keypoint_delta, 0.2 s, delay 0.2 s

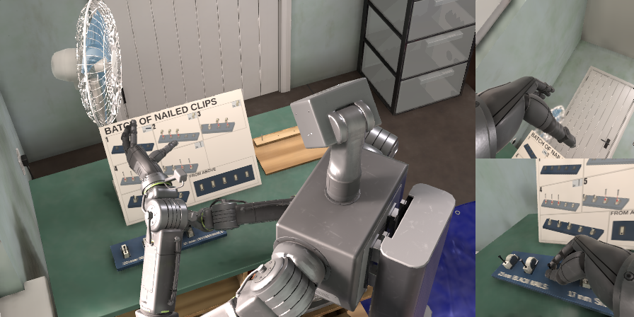R -257 1498 1158, -70 65 -31, -34 8 94, 0, tips 13 29 104, 14 45 106, 6 37 61, -8 34 54, -18 33 49. L -229 1024 1063, 25 5 97, 89 38 -25, 81, tips 13 10 103, 18 -89 104, 3 -89 105, -11 -90 102, -24 -88 86. Base. Camera 1550, -3 72 69, 100 4 0

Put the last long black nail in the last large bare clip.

R500500500503499492497500508t500494500i499508500m500500500r500500501l500500501 L500500500500500500500500500 B500500500
